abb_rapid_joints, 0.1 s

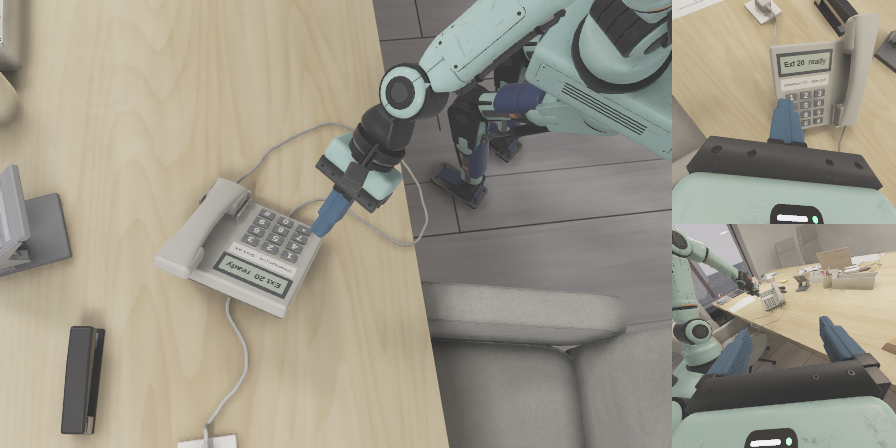R joints 9 18 -1 94 60 89 64, 367 -99 1075, -4 99 -14, 99 2 -12, 94. L joints 67 3 3 113 94 -16 100, 106 682 907, 3 68 -74, 100 -7 -2, 0. Torso joints 275. Camera -10 909 1740, 12 -27 -95, -79 -61 8
T_ROB_R: MoveAbsJ [9.4,17.8,-1.2,94.1,59.9,89.3,63.6], vmax, fine, tool0;
T_ROB_R: g_MoveTo 94.0;
T_ROB_L: MoveAbsJ [67.0,3.2,3.2,113.4,93.8,-15.5,100.2], vmax, fine, tool0;
T_ROB_L: g_MoveTo 0.0;
Set_torso [274.8];

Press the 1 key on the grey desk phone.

T_ROB_L: MoveAbsJ [64.1,12.4,10.3,108.9,89.2,-37.6,112.1], vmax, fine, tool0;
T_ROB_L: g_MoveTo 0.2;
